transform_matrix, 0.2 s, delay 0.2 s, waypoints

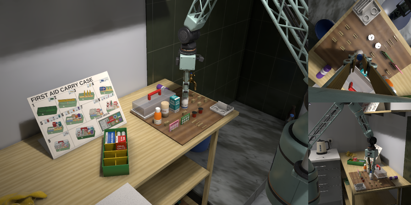R 709 -11 114, 0 0 -100, -65 76 0, 23. Camera -123 1015 847, 62 -58 -52, -69 -73 0
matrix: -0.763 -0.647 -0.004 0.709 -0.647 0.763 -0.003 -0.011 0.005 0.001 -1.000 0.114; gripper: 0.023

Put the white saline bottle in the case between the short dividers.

matrix: -0.763 -0.647 -0.001 0.709 -0.647 0.763 -0.003 -0.011 0.002 -0.001 -1.000 0.116; gripper: 0.014
